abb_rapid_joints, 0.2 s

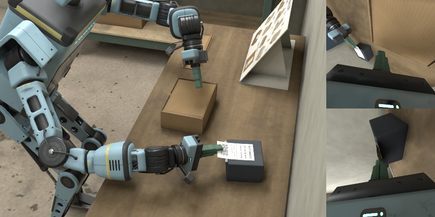R joints 72 39 -32 74 110 -29 -147, 735 -273 82, 78 62 -13, -14 -3 -99, 0. L joints 108 17 -65 87 71 -74 59, 610 -35 147, 32 -50 -81, 18 87 -47, 0. Torso joints 345. Base. Camera 915 -1448 1119, -24 77 -60, 96 29 0
T_ROB_R: MoveAbsJ [71.9,38.9,-31.9,74.0,110.0,-29.4,-147.3], vmax, fine, tool0;
T_ROB_R: g_MoveTo 0.2;
T_ROB_L: MoveAbsJ [108.3,16.6,-64.6,87.2,70.8,-74.3,59.2], vmax, fine, tool0;
T_ROB_L: g_MoveTo 0.0;
Set_torso [344.9];
Set_base [0.0,0.0,0.0];

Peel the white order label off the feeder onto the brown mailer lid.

T_ROB_R: MoveAbsJ [69.5,35.4,-24.8,74.1,102.6,-33.4,-144.9], vmax, fine, tool0;
T_ROB_L: g_MoveTo 0.3;
Set_base [0.0,0.1,0.0];
